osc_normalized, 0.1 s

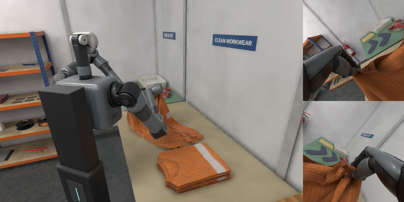R 680 -119 271, 55 19 -82, 77 27 58, 2, tips 15 33 125, 24 50 125, 6 52 126, -13 48 121. L 546 57 263, 26 27 -93, -66 -66 -37, 0, tips 17 -39 124, 24 -50 125, 6 -49 125, -13 -47 121. Base. Camera -651 -662 791, 84 38 -38, 38 -92 -6

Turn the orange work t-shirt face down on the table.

[0.010, 0.006, -0.029, 0.000, 0.000, 0.000, 1.00, 0.000, 0.000, 0.000, 0.000, 0.000, 0.000, 0.000, 0.000, 0.000, 0.000, 0.000, 0.000, 0.007, 0.005, -0.029, 0.000, 0.000, -0.007, 1.00, 0.000, 0.000, 0.000, 0.000, 0.000, 0.000, 0.000, 0.000, 0.000, 0.000, 0.000, 0.000, 0.000, 0.000, 0.000]
